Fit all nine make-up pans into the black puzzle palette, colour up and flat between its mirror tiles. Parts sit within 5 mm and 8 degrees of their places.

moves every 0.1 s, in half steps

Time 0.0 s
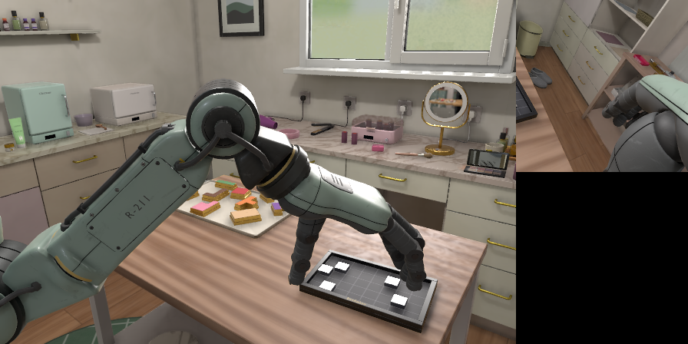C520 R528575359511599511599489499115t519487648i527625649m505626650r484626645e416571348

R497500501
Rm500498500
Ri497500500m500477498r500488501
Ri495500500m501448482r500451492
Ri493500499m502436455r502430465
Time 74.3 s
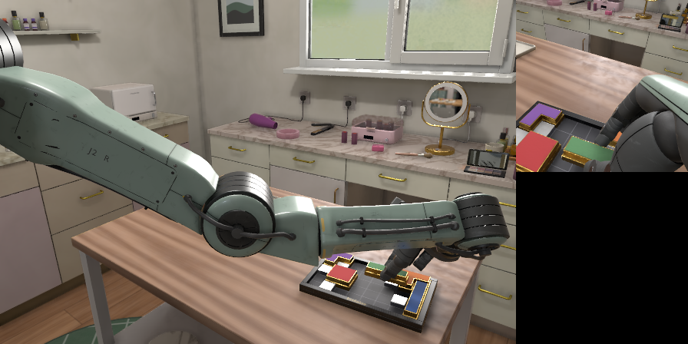C520 R563616420456587524548500588007t521538648i521574650m508553576r487551567e486561378

hold
hold
R524444500
R526446498499502480500
R526448498497504479500
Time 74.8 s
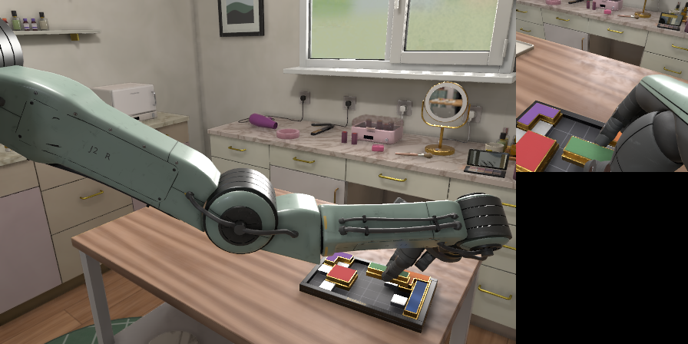C520 R564616420456587524548501588007t521538648i521574650m508553576r487551567e487560378

R524452500497504479500
R522452500
R519450501
hold
hold
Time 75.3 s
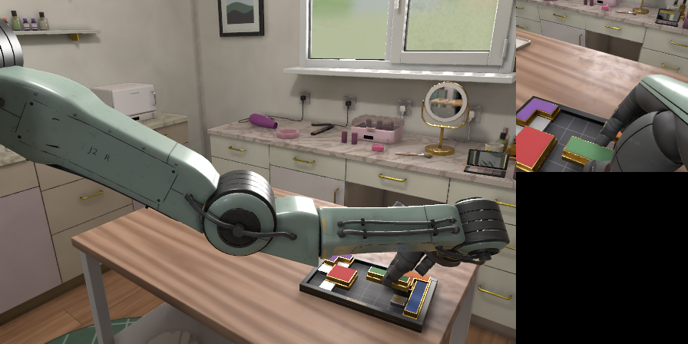C520 R564618419456587523550502587007t521538648i521574650m508553576r487551567e486560378

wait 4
Re543428490
Re543432490
R522440503501500481500e543434490
Re544434491
R523442501
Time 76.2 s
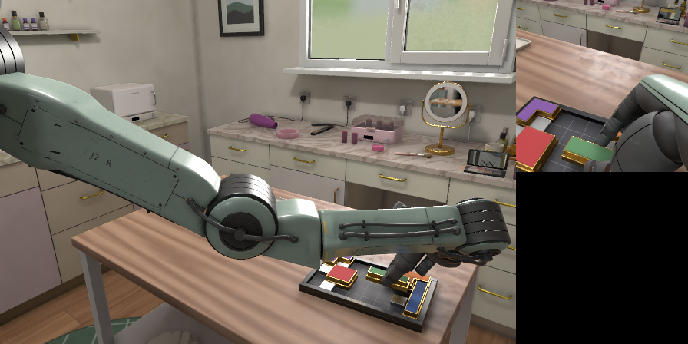C520 R564619419455586523550503587007t521538648i521574650m508553576r487551567e487562378

hold
Re540432491
R521440502500500478500
hold
hold
hold
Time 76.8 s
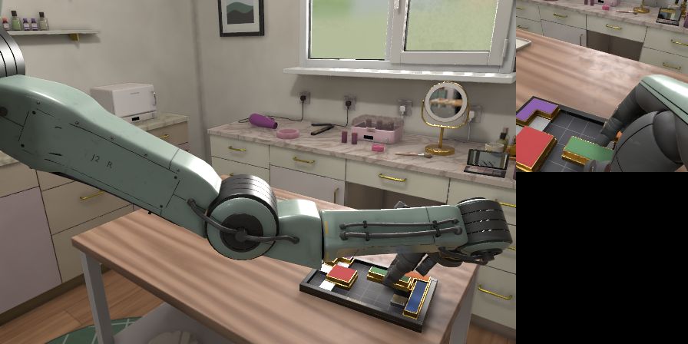C520 R564618419455586523549503587007t521538648i521574650m508553576r487551567e487562378

Rt501514496m500501500
hold
R522442503
R522444503
R521448505499502477500
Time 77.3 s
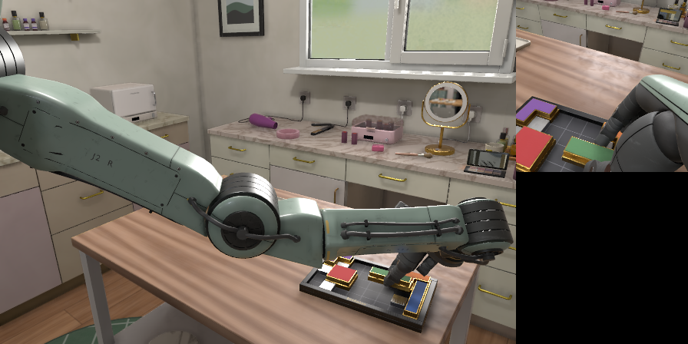C520 R565619419456587523550503587007t520538648i521574650m508554576r487551567e487561378

R519456503496502478500
R519460503495500479500
R521456505495500479500
R519452503
R519450503
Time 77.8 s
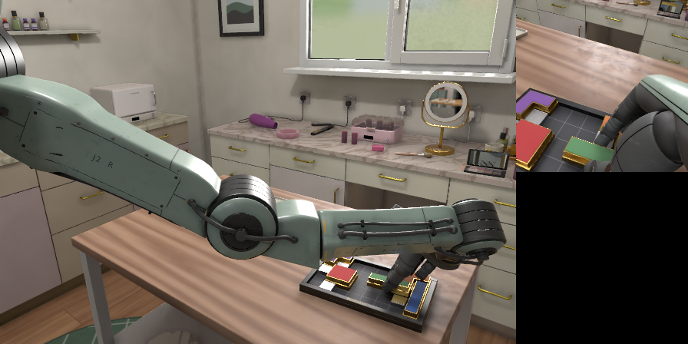C520 R564622419456588519550506586007t520538648i521574650m508554576r487551567e487562379

R522446503
R525442502500502478500
hold
hold
R521442502503500481500
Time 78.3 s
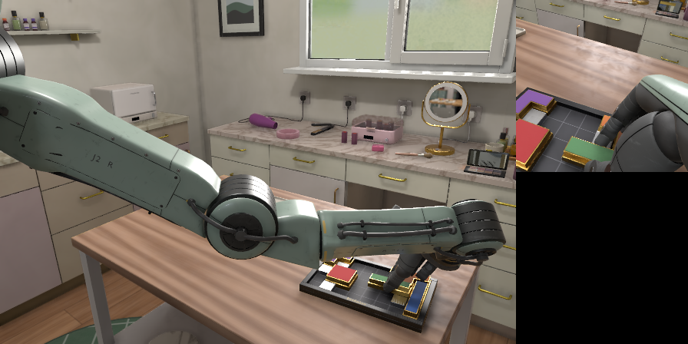C520 R565622420457588520550506586007t520538648i521574650m508554576r487551567e487563379

R519442501506500480500
R517442500507500478500t501508498i501493498
R517442500t500501500i500499500
Rt500499500i500501500
R522440503
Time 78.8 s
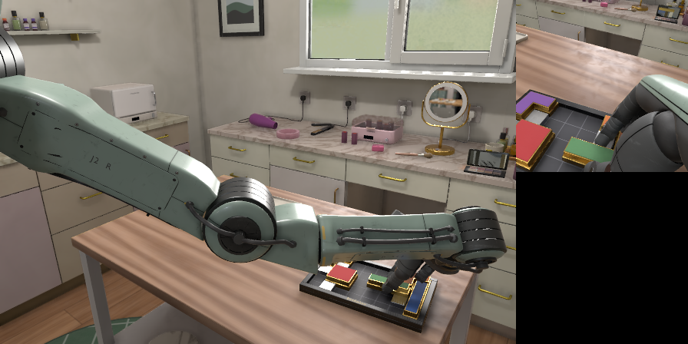C520 R564622419456587523550503586010t520536648i521576650m508554576r487551567e486563378

Rt500499500i500500499
Ri500501500
Rt501498500i500502500
Ri500502500
Rt500498500i499502500m500500502r500499502
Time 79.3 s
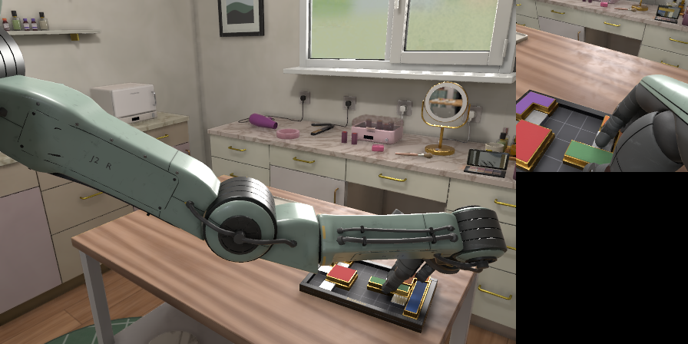C520 R564622419457587523550503586013t520534648i521578650m508554576r487551567e486563378

Ri499502500m500498508r500499506
Rm500498509r500499507
Ri500501500m500500504r500499507
Rt500499500m500500503r500499506
Rm499500503r500499505
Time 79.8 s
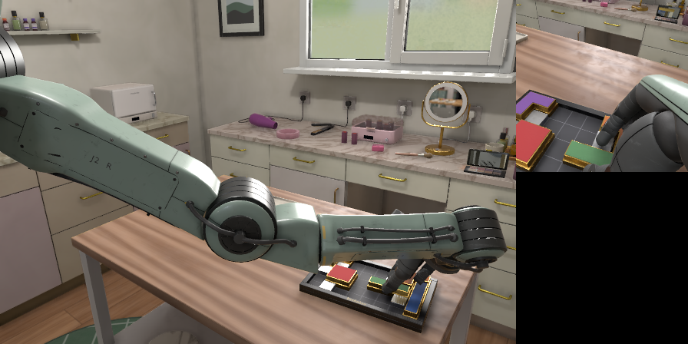C520 R564622419457587523550503586014t520533648i520580650m509553584r487549577e486563378

Rr500499503
Rm500500503
Rm500500503
R524432504
R524422504m500500502
R517422511501500477500
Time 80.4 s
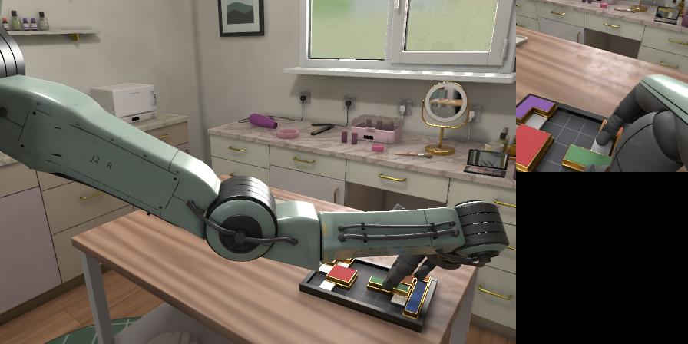C520 R565620419456587523550503586015t520533648i520580650m508552589r487548580e487563379

R505432521501498477500
R501438527501494477500
R501442527504494476500
R497448529505494479500t500497500i500502500
R485456543506490477500t500494500i499506500
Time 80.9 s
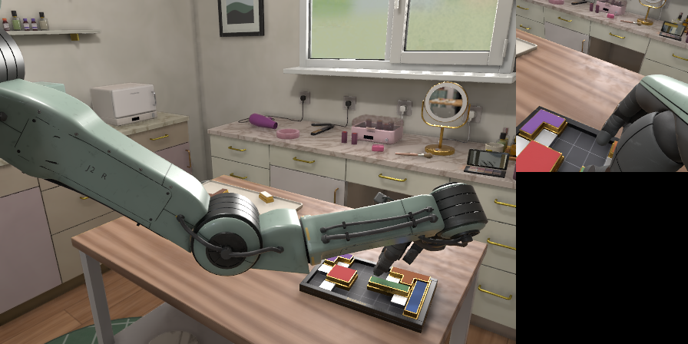C520 R561615427463590523546497589017t520531648i520581650m508552590r487548580e481571381

R471464560510486475500t500491500i499509500
R461472572510486475500t500489500i499511500
R456474583511484473500t500490500i500509500
R452476593512482472500
R449484596514482473500
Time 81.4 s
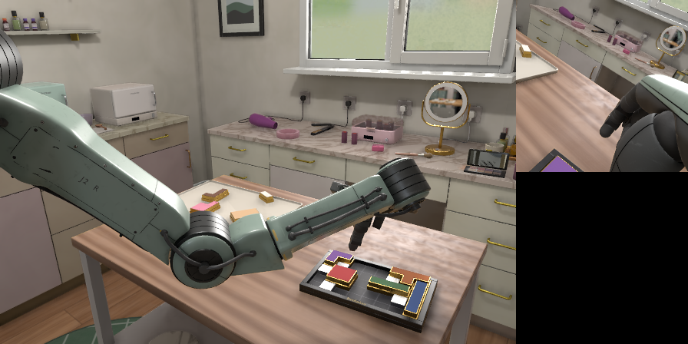C520 R550608448482594528529478593037t520518648i520594650m508552590r487548580e470582389

R447494597511482476500
R448496595508482477500
R448496595508484477500
R447500597507486478500
R447502597505484479500
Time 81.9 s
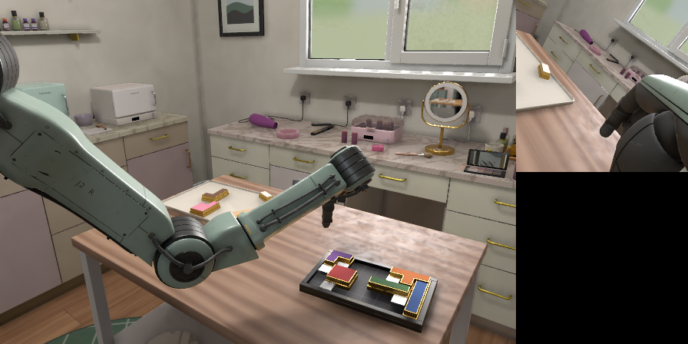C520 R537607475499594533508467594037t519517648i520595650m508552590r487548580e459589399

R447502597502484479500
R448504598499486480500
R447508599495486479500
R447510599493484478500
R447510599491484477500
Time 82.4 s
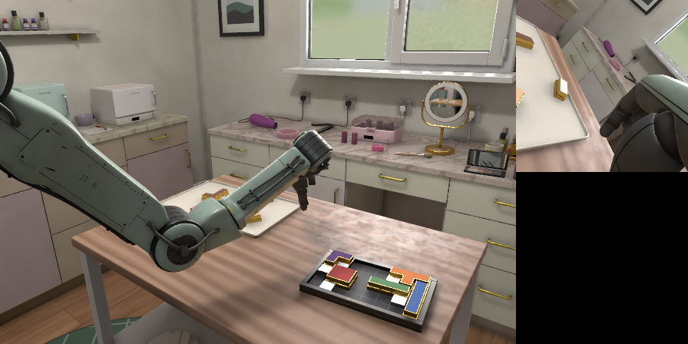C520 R524608501513594530488471595037t519517648i520595650m508552590r487548580e453590411

R447512597490484476500
R447514597488484475500
R448518598486484474500
R448520598485482473500
R450520592486482474500
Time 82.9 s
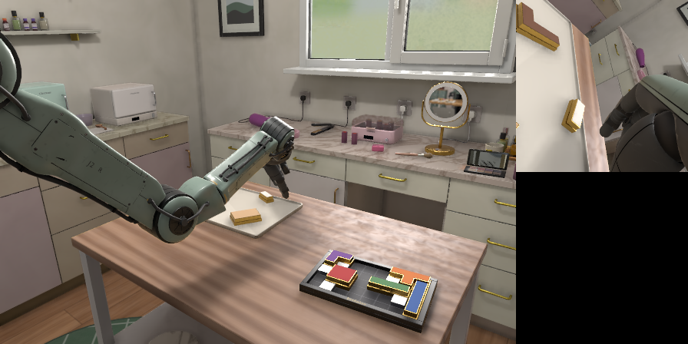C520 R511612528531592522467489594037t519517648i520595650m508552590r487548580e447585427

R455522581487484477500
R461524568489486478500
R470522552492488483500
R477520538495490487500
R487516523497494491500
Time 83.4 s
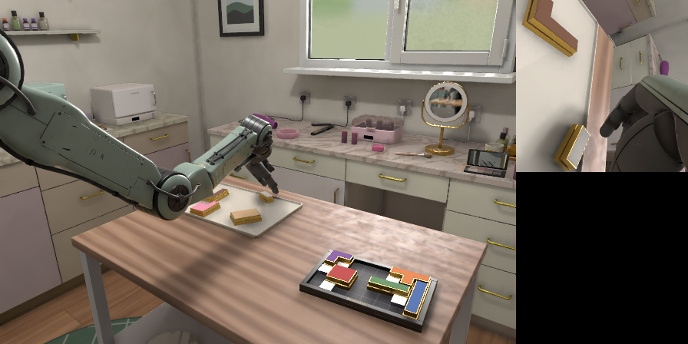C520 R503618543545588519456504590037t519517648i520595650m508552590r487548580e442579439

R492514512
hold
hold
hold
hold
R497504501
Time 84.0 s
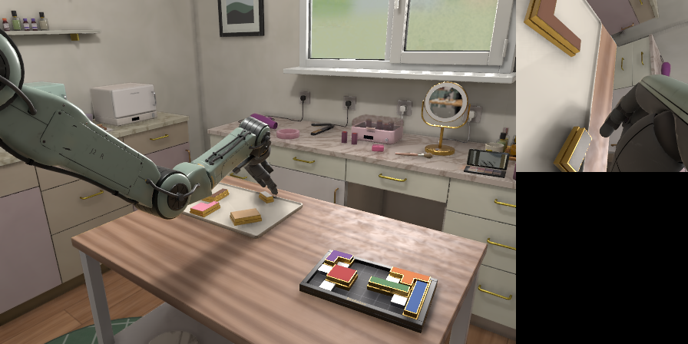C520 R503619543545587519455504589037t519517648i520595650m508552590r487548580e441578439

R497506501
hold
R497504501
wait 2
R494504498502498501500
R491506496503496502500
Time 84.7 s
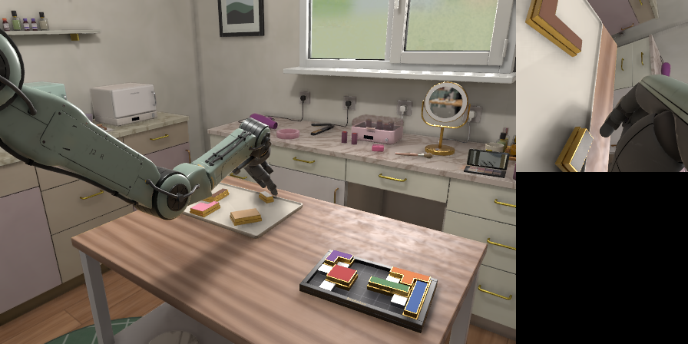C520 R502619543545587520455503589037t519517648i520595650m508552590r487548580e441579439

R489516495503496502500
R489526495503498502500t500502500i500498500
R492526497t500504500i500497500m500500499
R494518501t500502500i500499500m500501500
R496512502
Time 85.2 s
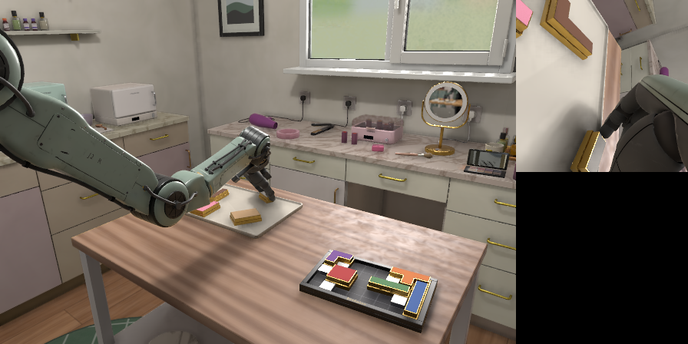C520 R501624542543587522454500589034t520520648i520592650m508552589r487548580e440581437

hold
hold
Rt500501500i500498500m500499500
Rt500504500i500495500
Rt500508500i500492500
Rt500509500i500495500
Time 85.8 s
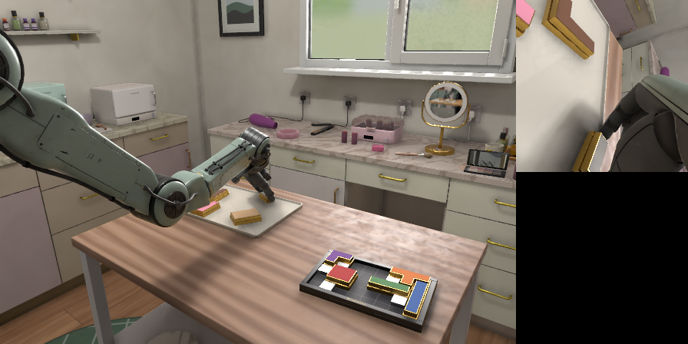C520 R501624542543587522453500589030t519522648i520590650m508552590r487548580e440581437

Rt500501500i500498499
Rt501505499i501491498m500500497r500500498
Rt501511498i502485497m500499496r500500496
Rt501514498i502485498
Rt501515498i502485498m500500496r500500496
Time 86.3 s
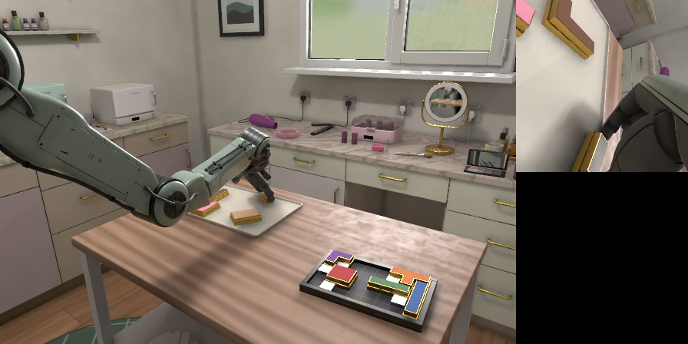C520 R501624542543587522453500589027t520523649i520587650m508551586r487549576e440581437

Rt501516497m500500496r500500497
Rm500500496r500500497
Rm500500496r500501497
hold
R497500501m500500496r500501497
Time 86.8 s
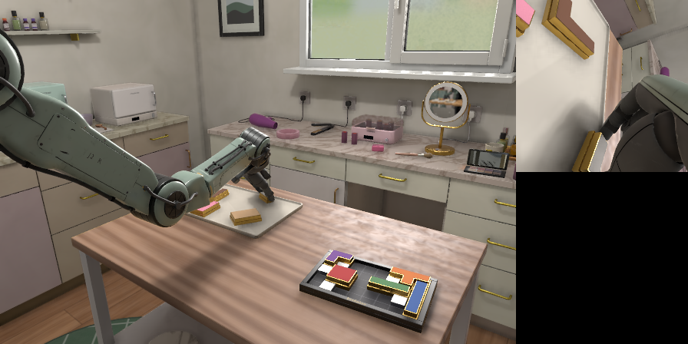C520 R501624542543587522453500589027t520524648i520588650m508552580r487549572e440581437

R497490501
R498478496m500501498r500501497
R502468475500506500500
R509464448500514500500m500502499r500502498
R516468424500520500500
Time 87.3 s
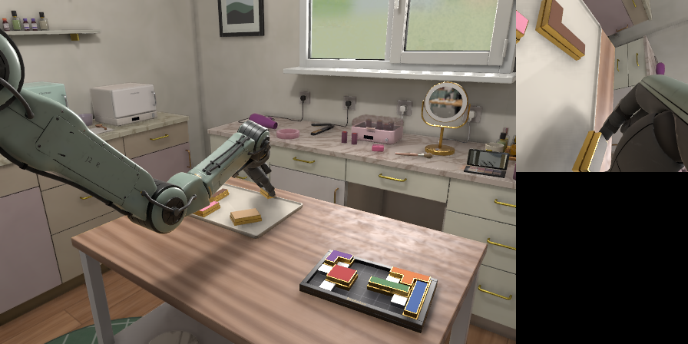C520 R502617536544587521458500591028t520524648i520588650m508553577r487551568e439585433

R520478407498526499500
R521488401498528499500
R521492401497528501500
R521496401497528501500
R521498401498528499500
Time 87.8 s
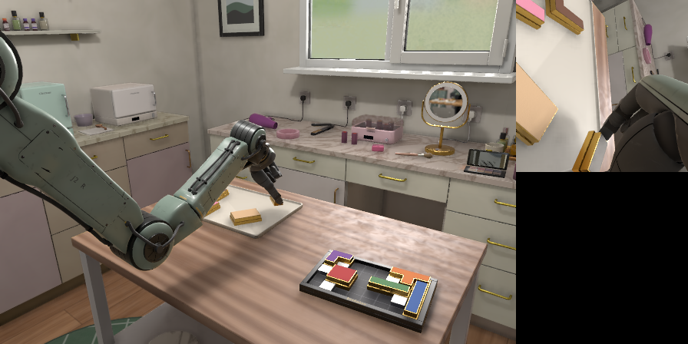C520 R509613509548587509482499598028t520524648i520588650m508554576r487552567e435596418

R521498398498528499500
R522500399497528501500
R521502401497528501500
R521502401497528501500
R522504399497530501500
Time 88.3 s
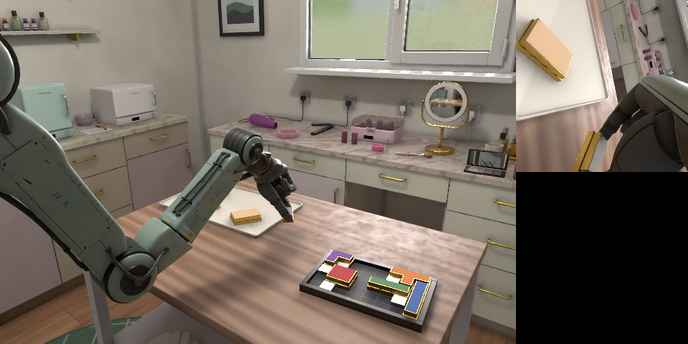C520 R516612481548588497507500600028t520524648i520588650m508554576r487552567e430603404

R524504400498530499500
R522506399498528499500
R521508401497528501500
R523510402497528501500
R525510403498528499500
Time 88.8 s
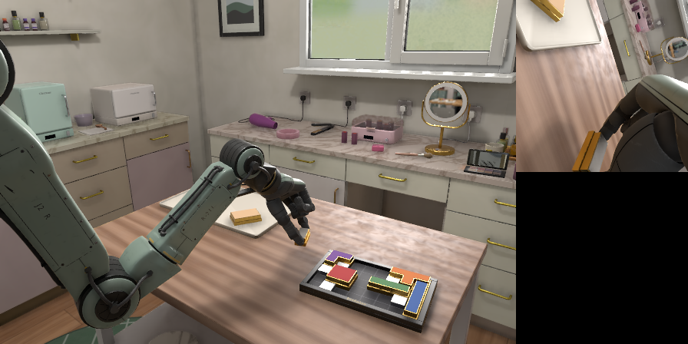C520 R523613452545588485533499594028t520524648i520588650m508554576r487552567e425607394

R521512408498526499500
R518512420498524499500
R514512437497518501500
R511514452497514501500
R506514470498510499500
